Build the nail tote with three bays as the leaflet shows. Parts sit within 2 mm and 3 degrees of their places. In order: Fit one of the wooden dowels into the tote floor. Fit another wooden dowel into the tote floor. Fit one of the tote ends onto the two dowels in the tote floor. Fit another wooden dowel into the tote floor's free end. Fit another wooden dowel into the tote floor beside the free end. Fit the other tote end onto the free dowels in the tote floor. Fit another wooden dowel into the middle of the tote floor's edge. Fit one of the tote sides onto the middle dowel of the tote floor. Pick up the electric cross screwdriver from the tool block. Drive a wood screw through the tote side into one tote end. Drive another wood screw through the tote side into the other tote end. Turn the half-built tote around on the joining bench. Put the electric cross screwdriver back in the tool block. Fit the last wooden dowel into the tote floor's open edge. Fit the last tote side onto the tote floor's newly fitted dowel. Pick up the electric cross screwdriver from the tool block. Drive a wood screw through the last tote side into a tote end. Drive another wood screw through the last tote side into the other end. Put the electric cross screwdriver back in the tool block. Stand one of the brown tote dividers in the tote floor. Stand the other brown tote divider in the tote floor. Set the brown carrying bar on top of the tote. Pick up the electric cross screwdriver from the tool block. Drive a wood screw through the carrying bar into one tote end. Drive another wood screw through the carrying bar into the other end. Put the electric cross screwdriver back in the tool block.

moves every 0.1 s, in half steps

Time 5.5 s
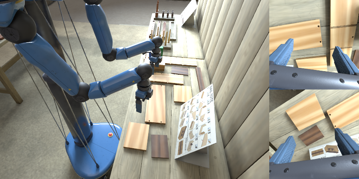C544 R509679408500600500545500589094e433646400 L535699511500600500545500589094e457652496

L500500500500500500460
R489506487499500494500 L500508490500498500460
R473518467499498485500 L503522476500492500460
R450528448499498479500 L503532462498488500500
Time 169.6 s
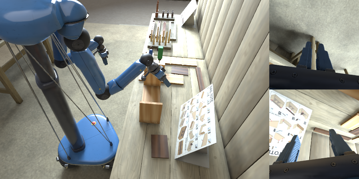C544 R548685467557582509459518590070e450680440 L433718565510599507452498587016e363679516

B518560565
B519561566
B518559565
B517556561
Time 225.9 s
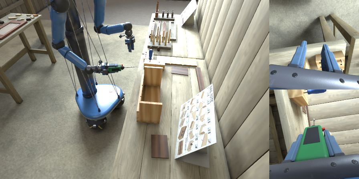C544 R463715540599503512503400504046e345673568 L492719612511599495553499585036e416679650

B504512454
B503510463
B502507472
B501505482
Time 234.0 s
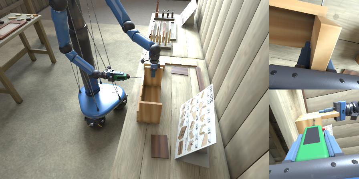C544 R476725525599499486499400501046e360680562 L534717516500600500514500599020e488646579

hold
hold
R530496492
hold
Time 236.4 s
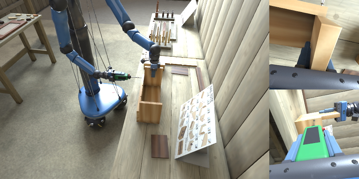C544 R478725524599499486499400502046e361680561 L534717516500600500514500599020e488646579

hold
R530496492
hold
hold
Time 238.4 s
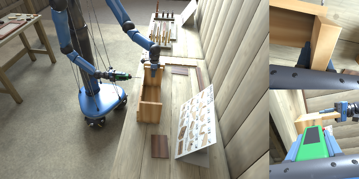C544 R480725524599499486499400502046e362681560 L534717516500600500514500599020e488646579

hold
R530496492
hold
R532496492
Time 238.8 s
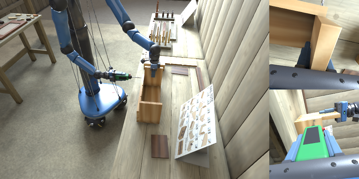C544 R480725524599499486499400502046e362681560 L534717516500600500514500599020e488646579

hold
hold
hold
hold
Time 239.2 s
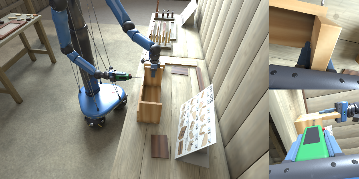C544 R480725524599499487499400503046e363681560 L534717516500600500514500599020e488646579

hold
hold
hold
hold
hold
R532496492
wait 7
R508496496 L486518504
R486496500 L488512502
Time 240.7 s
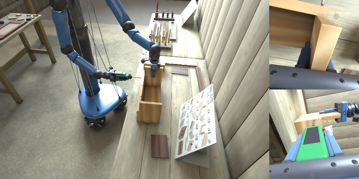C544 R480725524599500487500400502046e362681561 L535717516500600500514500599020e487647580

R466498502 L492508502
R454498506 L496502502
R468498504
hold
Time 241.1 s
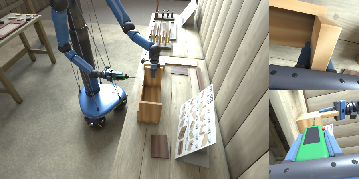C544 R473724525599500486500400500046e357679564 L534717516500600500513500599020e487647580

hold
hold
hold
L500500500
hold
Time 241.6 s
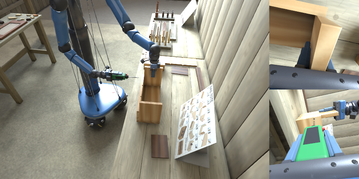C544 R473724525599500486500400500046e357679564 L534717516500600500513500599020e487647580

hold
hold
L498500500500500500520
hold
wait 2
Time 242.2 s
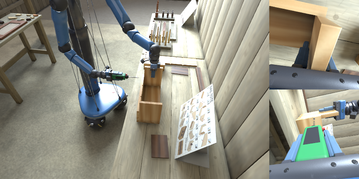C544 R473724525599500486500400500046e357679564 L534717516500600500513500599034e487648580

hold
hold
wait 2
R494498502 L500464500
R490498502 L498426500
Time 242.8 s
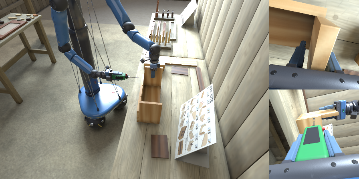C544 R473724525599500486500400500046e357679564 L534714516500600500513500599040e486648580

R486498502 L498400500
R486498502 L498396502
R490498502 L502416502494500496500
R496498500 L500446504488500492500
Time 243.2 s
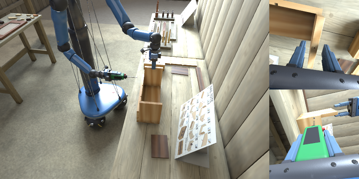C544 R470724525599500486500400500046e355679566 L534694516502600498513502599040e486649581

R498500500 L492470518478502488500
L484480532470506484500
L470490550468512482500
L456502574472520482500
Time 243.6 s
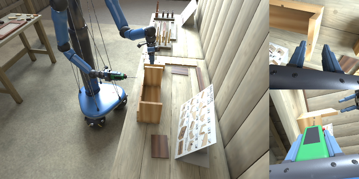C544 R470725525599500486500400500046e355679566 L530689523512597478519520596040e478663594

L446518594480526482500
L446532602488528486500
R500498500 L450542606498528488500
L454548610506526490500
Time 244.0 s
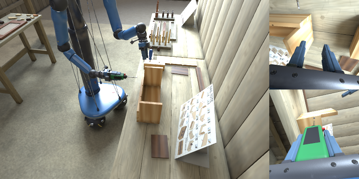C544 R470725525599500486500400500046e355679566 L519695544517592465541526588040e462678617

L456552612510522494500
L456554614514518496500
L458554614518518496500
L458552614522516498500
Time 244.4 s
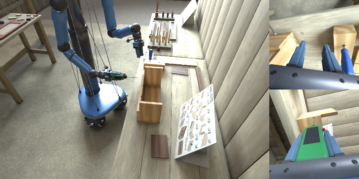C544 R470725525599500486500400500046e355679566 L510706569516595472555516582040e446682635

L454550614524514502500
R500498500 L452546616524512504500
L454540608524510504500
L460532588520508504500
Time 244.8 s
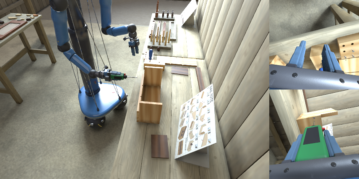C544 R470724525599500486500400500046e355679566 L499716593512598487562503578040e431680647

L470520562516506504500
L486510530
hold
hold
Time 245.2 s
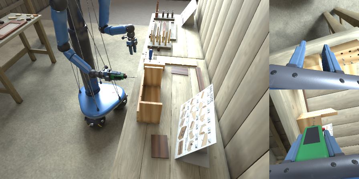C544 R470724525599500486500400500046e355679566 L496719602510599493565499576040e426679650

hold
B499502502
B494507510
B487516522
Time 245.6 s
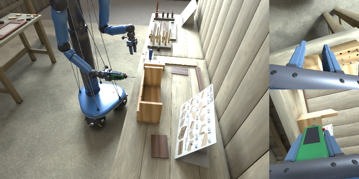C544 R471725527599500487500400500046e356679567 L496719603510599494564498577040e426679652

B480524532
B477529538
B476530539
B479527536
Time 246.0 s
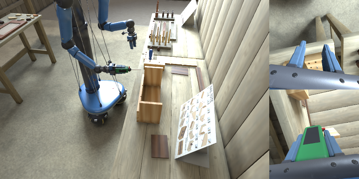C544 R479724552600500498500400500046e360679578 L496719631511599495555499584040e421679670

L498498498 B484520527
B492510515
hold
hold
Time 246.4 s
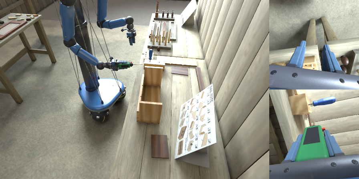C544 R482724564600500503500400500046e362679584 L494719644511599495550499586040e417679679

hold
hold
hold
hold
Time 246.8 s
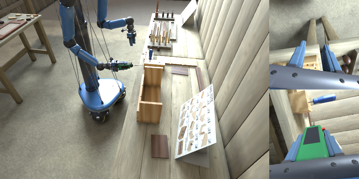C544 R482725562600500503500400500046e362679583 L495719642511599495550499586040e417679678

hold
hold
hold
hold
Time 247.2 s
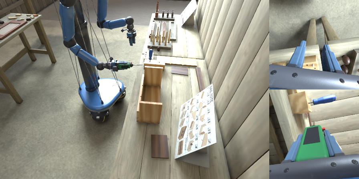C544 R482725563600500503500400500046e362679583 L494719643511599495550499586040e417679678

R517482529499482496500
R534464559495462493500
R548450575493446495500
R555444581490436498500
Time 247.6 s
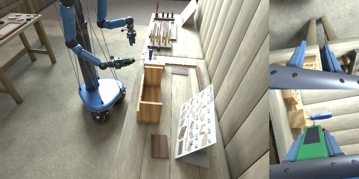C544 R489718573596497528496400503046e367680581 L494719643511599495550499586040e417679678

R560442575483436503500
R561442567478438508500
R563440558471440515500
R565442546464446520500
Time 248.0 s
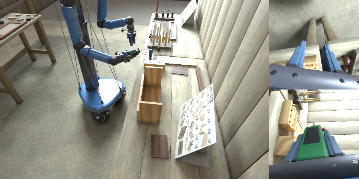C544 R502706588573510568498402517046e386682575 L494719643511599495550499586040e417679678

R568448538457456525500
R571452535452464528500
R569460536450470530500
R566470542447476534500
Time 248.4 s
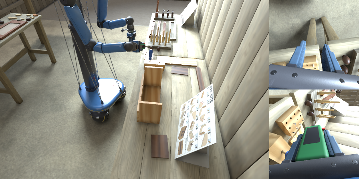C544 R517696596545549575508414551046e413677569 L494719643511599495550499586040e417679678

R561476547446484533500
R554478550444488533500
R544480550442492531500
R537480547441494526500
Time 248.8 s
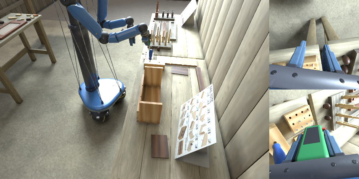C544 R529692607520585549520447583046e440663576 L495719643511599495550499586040e417679678

R526480539439492524500
R515480529441492522500
R505482515451492516500
R501486504463492512500
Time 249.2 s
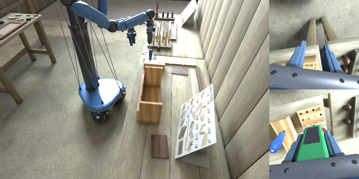C544 R533689614503600509520490598046e455646591 L495719643511599495550499586040e417679678

R498492500481494507500
R498496498494498501500
hold
hold
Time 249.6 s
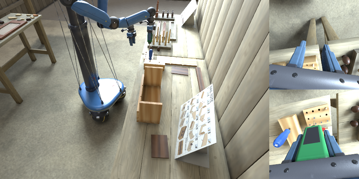C544 R533688614500600500517500598046e457643594 L494719643511599495550499586040e417679678

hold
hold
R500498502
R499498504
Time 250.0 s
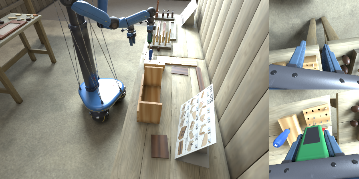C544 R533688614501600500517500598046e457643594 L494719643511599495550499586040e417679678

hold
hold
hold
R500526500500500502500
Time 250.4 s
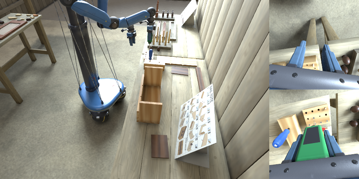C544 R533689614501600500517500598046e457643594 L494719643511599495550499586040e417679678

R500552500
R498550498
R498532498
R500522500
